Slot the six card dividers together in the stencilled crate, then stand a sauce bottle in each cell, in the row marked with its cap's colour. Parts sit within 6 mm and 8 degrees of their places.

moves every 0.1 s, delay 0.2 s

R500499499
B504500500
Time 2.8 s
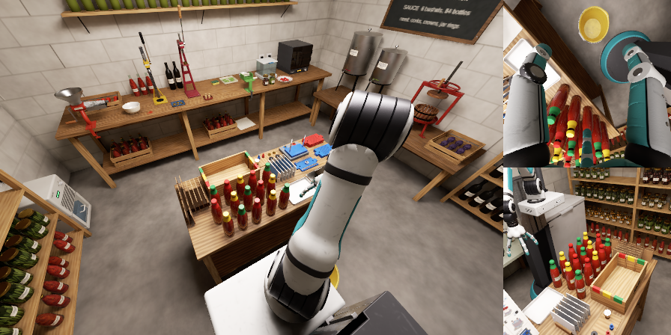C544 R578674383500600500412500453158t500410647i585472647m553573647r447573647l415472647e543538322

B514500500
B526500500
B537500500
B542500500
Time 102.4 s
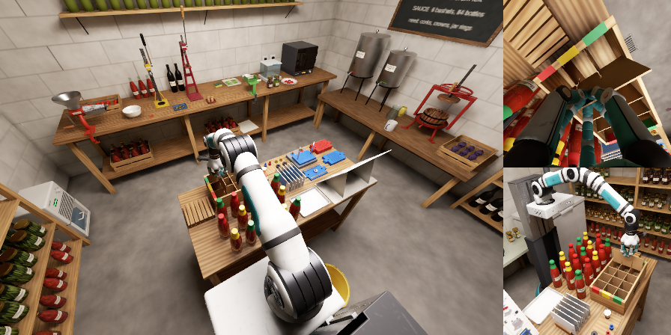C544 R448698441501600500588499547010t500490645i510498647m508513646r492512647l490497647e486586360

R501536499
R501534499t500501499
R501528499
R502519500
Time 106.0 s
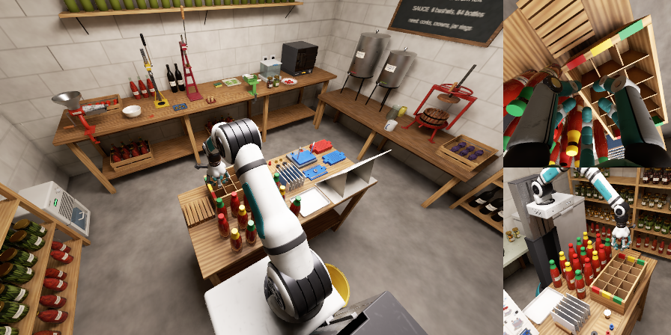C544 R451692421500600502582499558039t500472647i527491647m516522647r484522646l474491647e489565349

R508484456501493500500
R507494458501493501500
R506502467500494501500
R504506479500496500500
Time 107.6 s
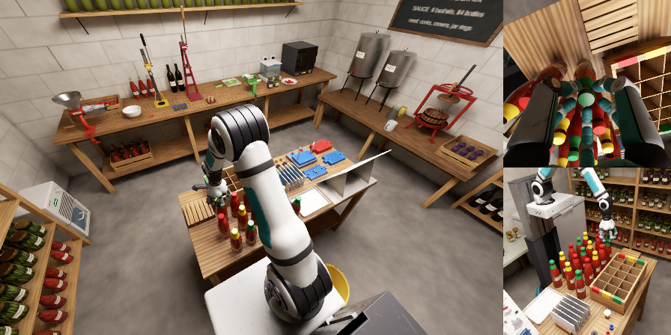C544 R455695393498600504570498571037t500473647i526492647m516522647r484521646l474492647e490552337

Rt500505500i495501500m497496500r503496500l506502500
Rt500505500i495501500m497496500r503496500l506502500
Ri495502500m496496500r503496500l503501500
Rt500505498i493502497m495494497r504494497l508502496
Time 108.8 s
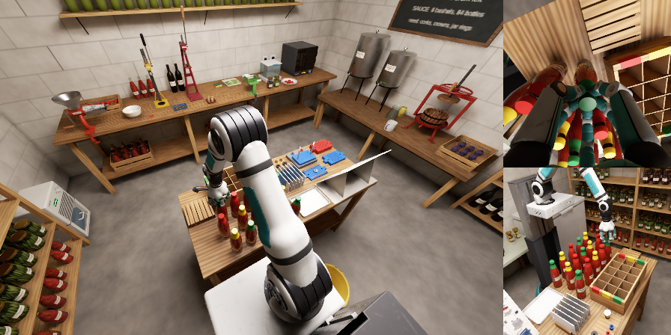C544 R455695393498600504570499571021t500482646i518494646m511515646r489515646l482495646e490552337

R500445505t500524484i468511475m479473474r519472475l534510474
R498446509
R496452512
R495459516
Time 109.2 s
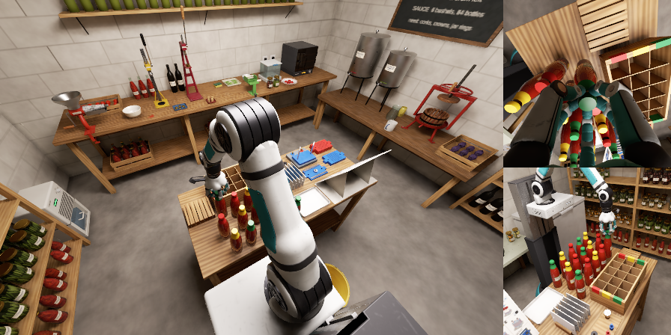C544 R454677394498600505570498571021t500482646i517494646m511515646r489515646l482495646e495543329

R493471523
R490483531
R487492540
R485495547
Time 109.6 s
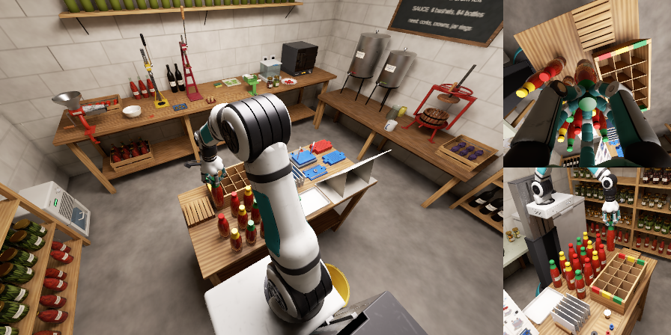C544 R452660401498600504570498571021t500482646i517494646m511515646r489515646l482495646e498541326

R484496549500500500500
R484496549r518472475l534509474
R484496549
R484496548
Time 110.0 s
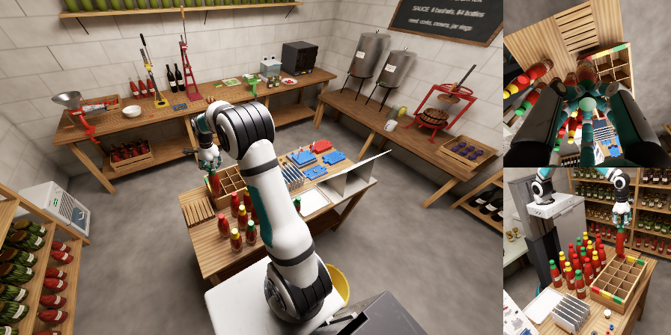C544 R445659420498600503570499571021t500482646i517494646m511515646r489515646l482495646e493551338

R486495542
R488495537
R490495531
R492495525
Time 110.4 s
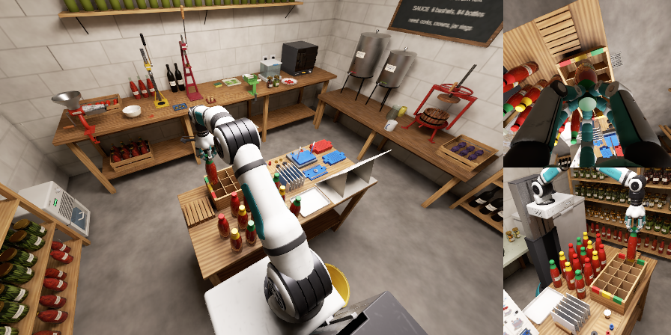C544 R438659439499600503570499571021t500482646i517494646m511515646r489515646l482495646e487569351

R495495517
hold
R501496501500500500500
hold
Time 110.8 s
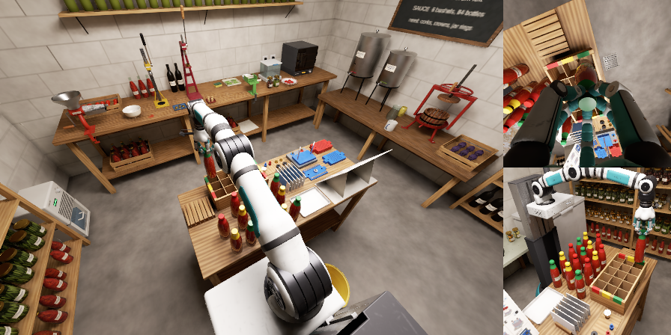C544 R434658451498600503570499571021t500482646i517494646m511515646r489515646l482495646e484586358

hold
hold
R502498498i468512475l534508475
R502498498
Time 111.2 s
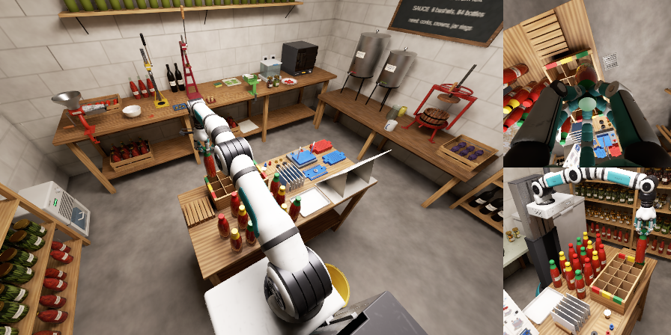C544 R434658451498600503570499571021t500482646i517494646m511515646r489515646l482495646e483588359

R502506498501500501500
R503516498
R503525498501500501500
R502530499
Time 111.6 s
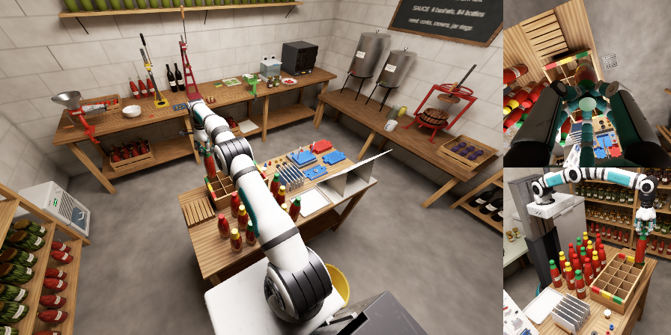C544 R434660451498600504570499571021t500482646i517494646m511515646r489515646l482495646e484587359

R501537499
R502541499
R502540499
R502534499
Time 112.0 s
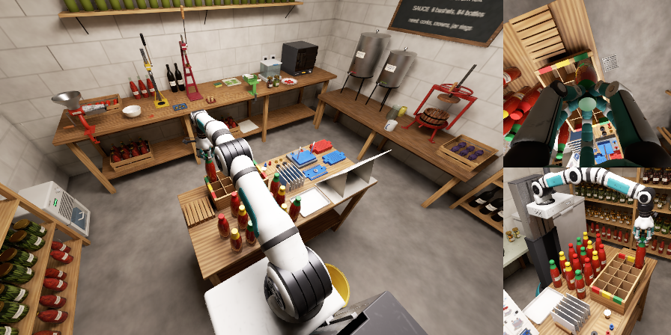C544 R434674451497600504570499571021t500482646i517494646m511515646r489515646l482494646e483590360

R502526498
R501520498t500520488i473510481m482478481r515476482l528507481
R501512499t500508496i489504494m493491494r506490494l512503494
R502505499t500499500i500500501m500499500r500500501l500500501
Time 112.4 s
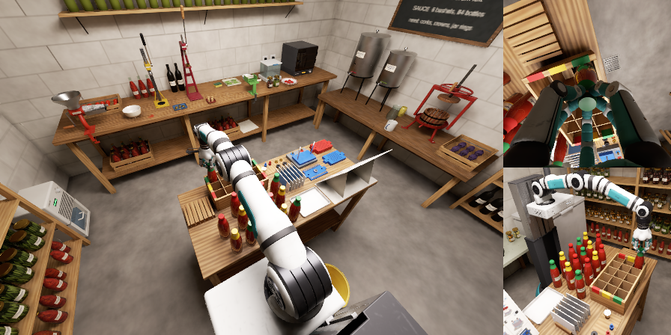C544 R434690451497600504570499571021t500482646i517494646m511515646r489515646l482494646e482598361

R502501498i501500500m501500500r500501500l499500500
Rm500500499
Rt500500499i500500499m500500499r499500499l500500499
Rt500498499i501500499m500502499r498501499l498499499
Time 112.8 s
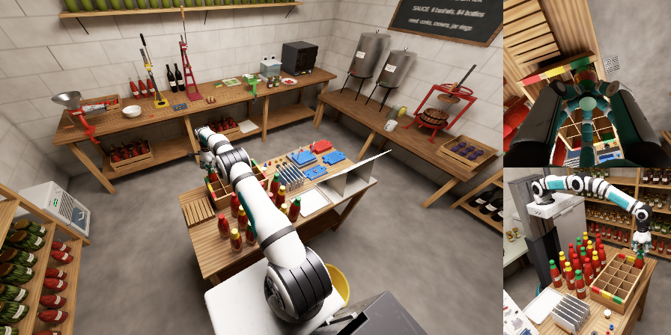C544 R434693452497600505570499571025t500479647i520493647m513516647r489517647l481494647e482601362

Rt500495499i503499499m501503499r497503499l496498499
R502499499i504499499m501503500
R502495499t500499500i502499499m501502500r499501500l498499500
R502488498t500498501i504498500m502503501r498503501l496499501
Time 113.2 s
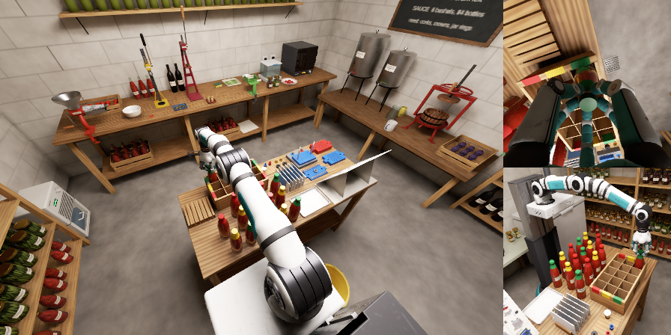C544 R434694451497600505570499571028t500478646i521493646m514518646r487518646l479494646e482601362

R502479498t500498501i503499501
R502472496t500497501
R503469493
R506475483
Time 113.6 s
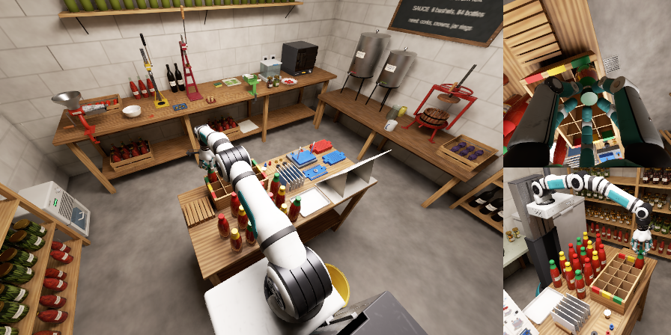C544 R434688451497600505570499571036t500474646i526491646m516521646r485521646l475492646e483595361

R510485472499500500500
R514493460
R517498453499500499500
R518500448
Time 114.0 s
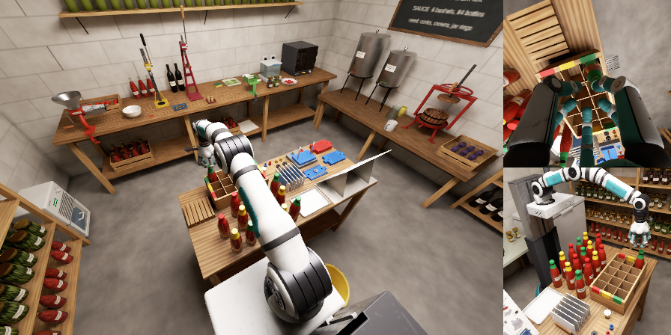C544 R436680444497600504570499571038t500473647i526491647m516522647r484521646l474492647e484582357

R518501447
R518501446498500499500
R518501446
R518501446
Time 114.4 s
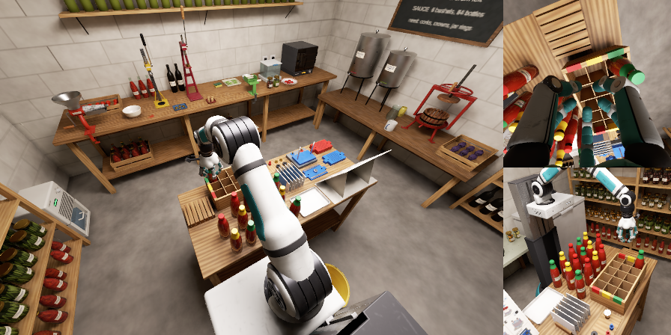C544 R443680424498600504570499571038t500473647i526491647m516522647r484521646l474492647e488562347

R519501446498500500500
R519501446498500499500
R519501446
R518501447498500499500
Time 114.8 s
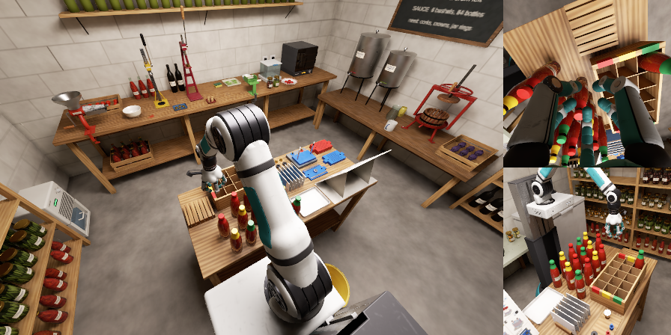C544 R450681401498600502570499571038t500473647i526491647m516522647r484521646l474492647e491549335

R517502449
R515505458
R511508470
R507508483
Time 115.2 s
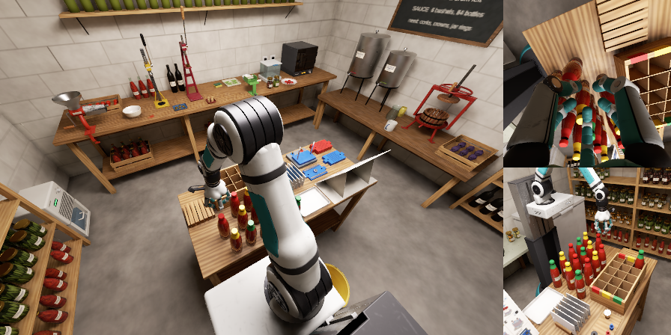C544 R457682379500600501570500571038t500473647i526491647m516522647r484521646l474492647e495541325

R503504493
hold
hold
hold
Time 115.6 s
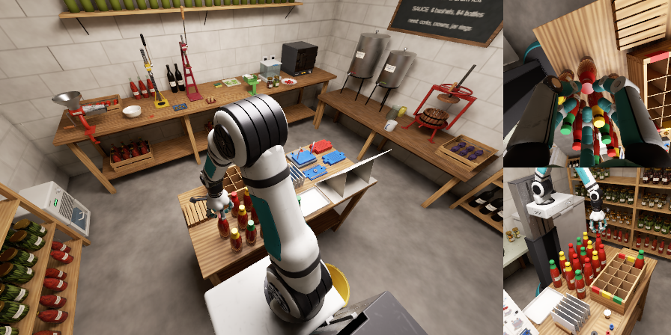C544 R460685370500600500570500571038t500473647i526491647m516522647r484521646l474492647e496539322

R502511500
R501522500
R501524501
R501519500t500502500i498501500m499499500r501499500l502500500
